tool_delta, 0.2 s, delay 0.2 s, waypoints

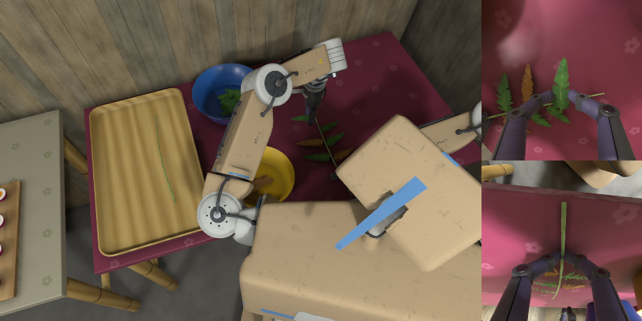R 260 932 458, -14 91 39, -95 0 -33, 0, tips 0 -8 146, 0 9 146. L 172 887 646, 0 100 -1, -2 1 100, 19, tips 0 17 146, 0 -19 147. Base. Camera 949, -5 88 48, 100 6 0

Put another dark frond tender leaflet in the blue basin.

R500500500500500500500t500506497i500490496 L566531443495499492485t500493498i500511496 B500500500
